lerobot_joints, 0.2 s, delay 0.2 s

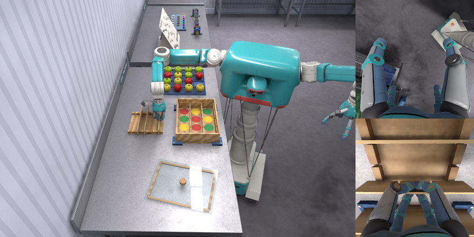R joints 47 87 -48 99 -88 84 50, 430 -487 45, 1 1 -100, -90 44 -1, 3, tips 0 -8 122, 8 0 123, 0 8 123, -8 0 123. L joints 110 79 -82 85 -67 105 -59, 468 387 295, 0 0 -100, 0 -100 0, 126, tips 0 73 123, 73 0 123, 0 -73 123, -73 0 123. Torso joints 393. Base. Camera 1463 3 1067, -70 -26 -67, -34 94 0
{"right_j1.pos": 47.2, "right_j2.pos": 87.1, "right_j3.pos": -47.5, "right_j4.pos": 98.8, "right_j5.pos": -88.2, "right_j6.pos": 83.5, "right_j7.pos": 49.6, "right_grip.pos": 2, "right_thumb_x.pos": 0.0, "right_thumb_y.pos": -8.2, "right_thumb_z.pos": 122.4, "right_index_x.pos": 8.1, "right_index_y.pos": 0.0, "right_index_z.pos": 123.1, "right_middle_x.pos": 0.0, "right_middle_y.pos": 8.2, "right_middle_z.pos": 122.9, "right_ring_x.pos": -8.2, "right_ring_y.pos": 0.0, "right_ring_z.pos": 123.2, "left_j1.pos": 109.5, "left_j2.pos": 79.2, "left_j3.pos": -82.4, "left_j4.pos": 85.2, "left_j5.pos": -67.5, "left_j6.pos": 104.7, "left_j7.pos": -59.0, "left_grip.pos": 100, "left_thumb_x.pos": 0.0, "left_thumb_y.pos": 72.7, "left_thumb_z.pos": 123.1, "left_index_x.pos": 72.8, "left_index_y.pos": 0.0, "left_index_z.pos": 123.1, "left_middle_x.pos": 0.0, "left_middle_y.pos": -72.8, "left_middle_z.pos": 123.1, "left_ring_x.pos": -72.8, "left_ring_y.pos": 0.0, "left_ring_z.pos": 123.1, "t1.pos": 393.1, "forward.pos": 0.0, "left.pos": 0.0, "turn_left.pos": 0.0}

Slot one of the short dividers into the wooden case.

{"right_j1.pos": 54.4, "right_j2.pos": 89.1, "right_j3.pos": -44.1, "right_j4.pos": 100.1, "right_j5.pos": -83.6, "right_j6.pos": 92.9, "right_j7.pos": 50.3, "right_grip.pos": 0, "right_thumb_x.pos": 0.0, "right_thumb_y.pos": 20.2, "right_thumb_z.pos": 98.1, "right_index_x.pos": -28.7, "right_index_y.pos": 0.0, "right_index_z.pos": 83.2, "right_middle_x.pos": 0.0, "right_middle_y.pos": -30.6, "right_middle_z.pos": 82.8, "right_ring_x.pos": 30.7, "right_ring_y.pos": 0.0, "right_ring_z.pos": 82.0, "left_j1.pos": 109.5, "left_j2.pos": 79.2, "left_j3.pos": -82.4, "left_j4.pos": 85.2, "left_j5.pos": -67.5, "left_j6.pos": 104.7, "left_j7.pos": -59.0, "left_grip.pos": 100, "left_thumb_x.pos": 0.0, "left_thumb_y.pos": 72.7, "left_thumb_z.pos": 123.1, "left_index_x.pos": 72.8, "left_index_y.pos": 0.0, "left_index_z.pos": 123.1, "left_middle_x.pos": 0.0, "left_middle_y.pos": -72.8, "left_middle_z.pos": 123.1, "left_ring_x.pos": -72.8, "left_ring_y.pos": 0.0, "left_ring_z.pos": 123.1, "t1.pos": 393.2, "forward.pos": 0.0, "left.pos": 0.0, "turn_left.pos": 0.0}
